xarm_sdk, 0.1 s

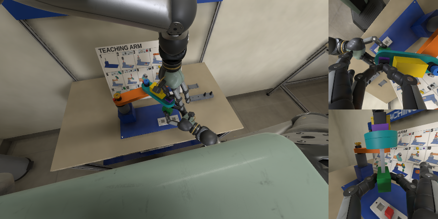R 407 -104 965, 78 63 1, 63 -78 -1, 19, tips 0 -18 144, 23 87 141, 0 18 146, -23 78 145. L 409 -106 1094, 0 0 -100, 77 64 0, 0, tips 0 6 143, 23 -77 146, 0 -4 145, -23 -77 146. Base. Camera 119 -18 1487, 49 -11 -86, -22 -98 0
right.set_servo_cartesian([407.2, -103.8, 965.4, -44.4, -89.3, -96.9])
right.set_gripper_position(126)
right.move_thumb(0.0, -18.2, 143.8)
right.move_index(23.0, 87.2, 141.1)
right.move_middle(0.0, 18.3, 146.3)
right.move_ring(-23.0, 77.6, 144.9)
left.set_servo_cartesian([409.0, -105.7, 1094.1, 179.9, -0.2, 129.5])
left.set_gripper_position(0)
left.move_thumb(0.0, 6.4, 142.6)
left.move_index(23.0, -77.1, 145.7)
left.move_middle(0.0, -3.7, 145.3)
left.move_ring(-23.0, -77.3, 145.6)
base.move(0.0, 0.0, 0.0)

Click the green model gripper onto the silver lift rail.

right.set_servo_cartesian([406.5, -103.4, 962.5, -50.9, -89.5, -90.3])
right.set_gripper_position(26)
right.move_thumb(0.0, 10.8, 128.5)
right.move_index(23.0, 87.5, 141.0)
right.move_middle(0.0, -25.9, 118.3)
right.move_ring(-23.0, 77.7, 144.9)
left.set_servo_cartesian([408.7, -104.6, 1092.4, 179.9, -0.1, 129.5])
left.move_thumb(0.0, -20.2, 125.9)
left.move_index(23.0, -77.1, 145.9)
left.move_middle(0.0, 37.3, 112.5)
left.move_ring(-23.0, -77.2, 145.8)
